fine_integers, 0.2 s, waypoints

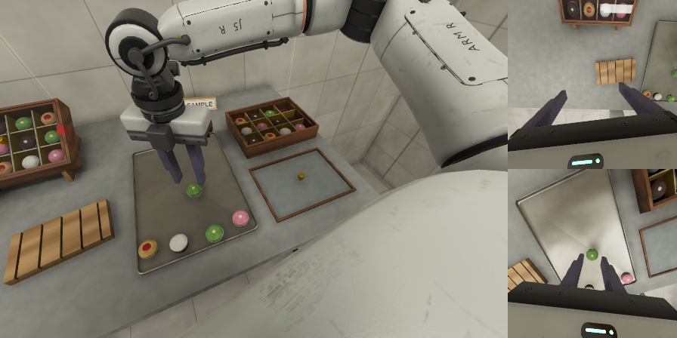R 442 -78 64, 0 1 -100, -64 -77 -1, 42. L 484 290 202, 0 0 -100, 0 -100 0, 128. Head -33 49. Camera 135 -43 410, 55 -36 -76, -55 -84 0
44167,-7791,6443,-29495,10597,-2,4163,48382,28951,20182,31410,5,-4,12800,-5826,8580

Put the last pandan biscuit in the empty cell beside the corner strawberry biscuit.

44209,-7816,5893,-29496,10591,0,4164,48374,28978,20185,31410,-21,-2,12800,-5823,8580
